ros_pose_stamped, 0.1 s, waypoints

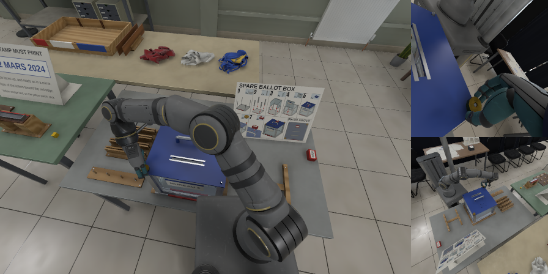R 255 370 262, 0 0 -100, -96 -30 0, 28, tips 13 19 104, 18 60 105, 4 59 105. Base. Head 0 56. Camera 11 160 819, 56 0 -83, 0 -100 0
pose: {position: {x: 0.2552, y: 0.3705, z: 0.2620}, orientation: {x: 0.805, y: -0.594, z: 0.001, w: 0.001}}
gripper: {position: 0.0279}
thumb: {thumb_x: 0.0126, thumb_y: 0.0187, thumb_z: 0.1044}
index: {index_x: 0.0176, index_y: 0.0598, index_z: 0.1050}
middle: {middle_x: 0.0036, middle_y: 0.0585, middle_z: 0.1055}
base: {forward: 0.0000, left: 0.0000, turn_left: 0.000}
head: {pan: -0.001, tilt: 0.978}

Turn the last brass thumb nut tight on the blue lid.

pose: {position: {x: 0.2556, y: 0.3697, z: 0.2614}, orientation: {x: 0.801, y: -0.598, z: 0.003, w: 0.001}}
gripper: {position: 0.0219}
thumb: {thumb_x: 0.0126, thumb_y: 0.0198, thumb_z: 0.1040}
index: {index_x: 0.0176, index_y: 0.0561, index_z: 0.1050}
middle: {middle_x: 0.0036, middle_y: 0.0541, middle_z: 0.1050}
base: {forward: 0.0006, left: -0.0004, turn_left: 0.001}
head: {pan: -0.013, tilt: 0.977}
